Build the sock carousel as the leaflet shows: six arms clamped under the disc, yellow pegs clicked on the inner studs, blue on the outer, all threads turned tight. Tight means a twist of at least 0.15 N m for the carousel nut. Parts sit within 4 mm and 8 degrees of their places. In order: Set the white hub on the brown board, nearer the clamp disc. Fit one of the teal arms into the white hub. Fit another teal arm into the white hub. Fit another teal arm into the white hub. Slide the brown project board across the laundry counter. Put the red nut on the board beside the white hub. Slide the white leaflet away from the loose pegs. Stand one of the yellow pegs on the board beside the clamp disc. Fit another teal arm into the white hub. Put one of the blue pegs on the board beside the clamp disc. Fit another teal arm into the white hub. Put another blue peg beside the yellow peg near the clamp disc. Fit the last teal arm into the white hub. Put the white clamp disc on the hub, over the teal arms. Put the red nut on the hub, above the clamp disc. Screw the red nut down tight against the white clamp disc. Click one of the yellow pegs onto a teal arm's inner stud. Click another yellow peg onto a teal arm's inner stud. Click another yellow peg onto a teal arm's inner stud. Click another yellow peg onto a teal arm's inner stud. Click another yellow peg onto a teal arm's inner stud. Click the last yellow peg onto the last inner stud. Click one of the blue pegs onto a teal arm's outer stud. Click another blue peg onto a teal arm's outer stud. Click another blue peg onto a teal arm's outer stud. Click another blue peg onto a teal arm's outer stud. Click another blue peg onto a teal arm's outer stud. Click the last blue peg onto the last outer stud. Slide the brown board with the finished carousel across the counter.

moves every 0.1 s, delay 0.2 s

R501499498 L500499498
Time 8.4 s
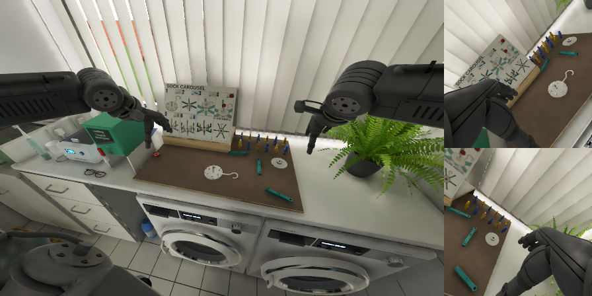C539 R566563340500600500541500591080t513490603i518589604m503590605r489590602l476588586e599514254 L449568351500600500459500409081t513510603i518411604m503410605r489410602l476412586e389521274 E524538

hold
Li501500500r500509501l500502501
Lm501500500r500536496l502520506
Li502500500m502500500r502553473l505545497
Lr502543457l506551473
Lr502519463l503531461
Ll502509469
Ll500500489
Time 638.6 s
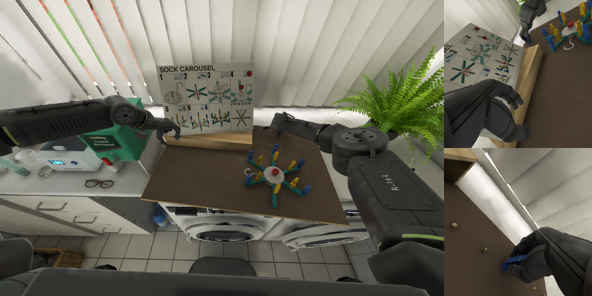C550 R578636396530595509530482594007t513529604i520549605m505548605r492534554l482533548e579566303 L450604350500600500427500432036t512485604i520437605m506436605r492466555l482467550e386542280 E502549

R501498499r500500498l501500498
hold
Rr500500498l500500498
hold
Rr500500498l500500498
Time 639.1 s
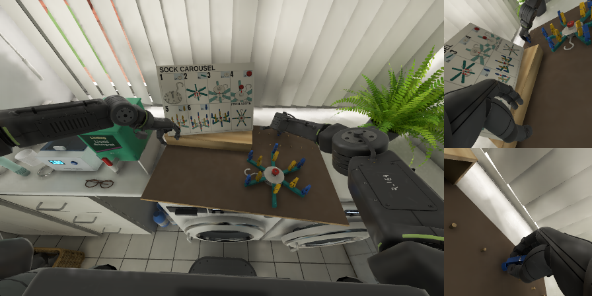C550 R578635396530595509530482594007t513529604i520549605m505547606r492534550l483533545e579566303 L450604350500600500427500432036t512485604i520437605m506436605r492466555l482467550e386542280 E502549

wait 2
R501491498r500501499l500501499
R501482498
R500472497e508481501
R499465494500498500500
R497457486500494500500r500501499l500501500
R494451476499490500500
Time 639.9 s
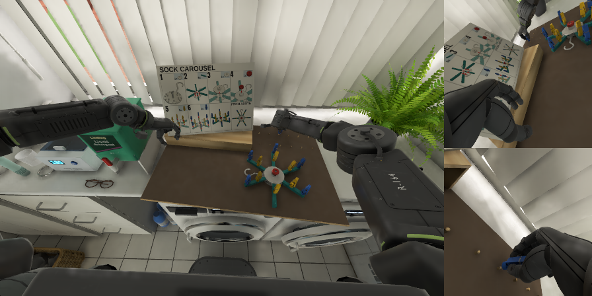C550 R578631396530595509530481594006t513529604i520549605m505547606r492534548l482534543e581563303 L450604350500600500427500432036t512485604i520437605m506436605r492466555l482467550e386542280 E502549

R491450463499483501500
R488453451498477501500e552466466
R484464438498471501500e554473458
R481477429497466500500e552480452
R478489423497463500500e549489448
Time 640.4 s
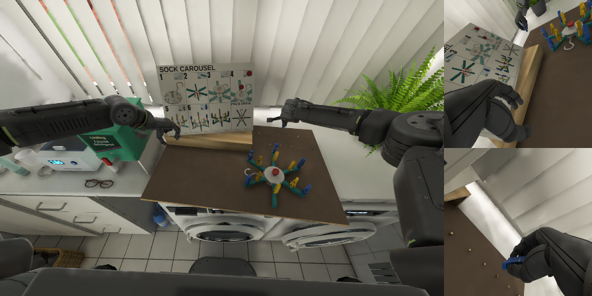C550 R575612386528595514514481597006t513529604i520549605m505547606r492535547l482535543e598549295 L450604350500600500427500432036t512485604i520437605m506436605r492466555l482467550e386542280 E502549

R477496420497461500500e544495446
R477499418497460500500e538499446
R477500418496460500500
R477500418496460500500
R476500418497459500500e524510446
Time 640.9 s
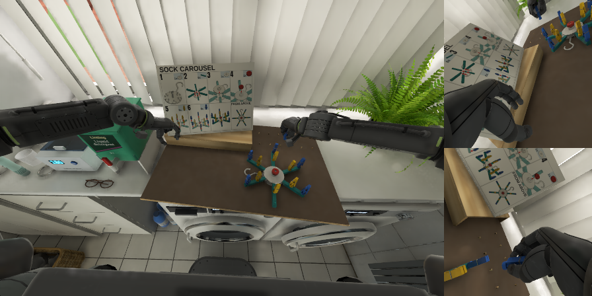C550 R566607357520595524464484592006t513529604i520549605m505547606r492535547l482535543e618544275 L450604350500600500427500432036t512485604i520437605m506436605r492466555l482467550e385542280 E502549

R476501419498459500500e520517447
R477504421498460500500
R478513426498463499500
R480524433498466499500
R483537444498472499500e502514483
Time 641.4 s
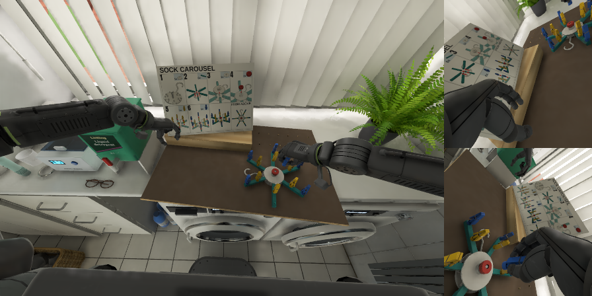C550 R557608324507596528420488559006t513529604i520549605m505547606r492535547l482535543e628549252 L450604351500600500427500432036t512485604i520437605m506436605r492466555l482467550e385542281 E502549

R487545455499478500500e500514494
R491544469499485500500e499512503
R495536480499490500500
R497523489
R498512495
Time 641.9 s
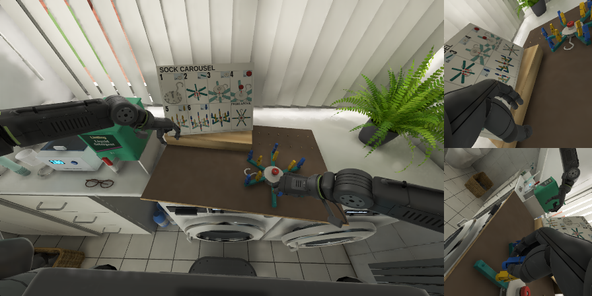C550 R550621303498596528404490526006t513529604i520549605m505547606r492535547l482535543e629554245 L450604351500600500427500432036t512485604i520437605m506436605r492466555l482467550e386542281 E502549

hold
hold
hold
hold
hold
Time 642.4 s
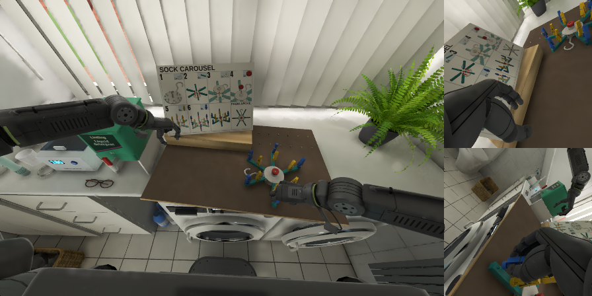C550 R550627301496596527403490522006t513529604i520549605m505547606r492535547l482535543e629555247 L450604351500600500427500432036t512485604i520437605m506436605r492466555l482467550e386542281 E502549

hold
hold
R500500500
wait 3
R500500498501492499500
R500499498502485498500e499501503
R500499499502486499500
hold
Rt500513495i500496499r499501499
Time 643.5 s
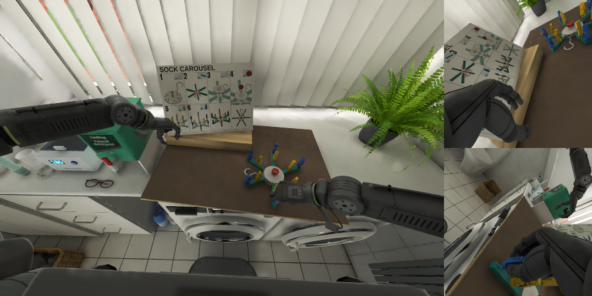C550 R550627301496596527402491515006t513529604i520549605m505547606r492535547l482535543e629555248 L450604351500600500427500432036t512485604i520437605m506436605r492466555l482467550e386542281 E502549

hold
hold
hold
R500500498500500499500
R501501498
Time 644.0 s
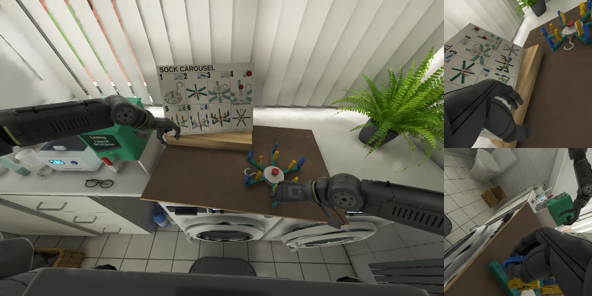C550 R550627301494596528401491508006t513529604i520549605m505547606r491536547l482535543e629556248 L450604351500600500427500432036t512485604i520437605m506436605r492466555l482467550e386542281 E502549

R501503498501499499500
R500505499
R500506499
R500507499
R500507499
